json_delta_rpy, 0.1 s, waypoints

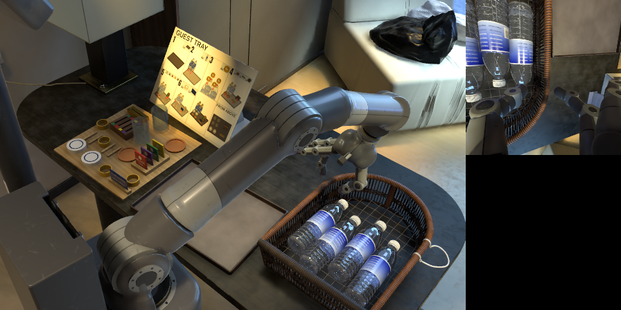R 707 35 928, -18 30 -94, -9 94 32, 51, tips 0 -43 176, 30 121 160, 0 31 178, -30 121 160. Base. Camera -201 -585 1934, 49 57 -66, 77 -64 2

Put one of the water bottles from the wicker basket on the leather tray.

{"arm": {"position": {"x": 26.7, "y": -26.2, "z": -24.8}, "rotation": {"roll": 0.2, "pitch": -0.3, "yaw": -0.1}, "grip": 0.26, "thumb": {"thumb_x": 0.0, "thumb_y": 7.5, "thumb_z": -0.5}, "index": {"index_x": 0.0, "index_y": 3.5, "index_z": -3.1}, "middle": {"middle_x": 0.0, "middle_y": -4.0, "middle_z": -1.0}, "ring": {"ring_x": 0.0, "ring_y": 3.5, "ring_z": -3.1}}}
